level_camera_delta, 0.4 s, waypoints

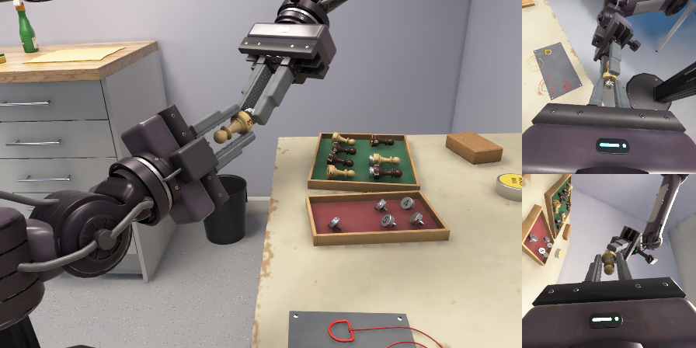R -37 157 463, 60 -15 78, -43 -89 16, 26. L -17 147 490, -48 63 -61, -79 0 62, 19. Camera 350, -2 43 90, 100 5 0

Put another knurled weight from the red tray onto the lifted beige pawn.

R500500499500500500474 L499500500500500500512
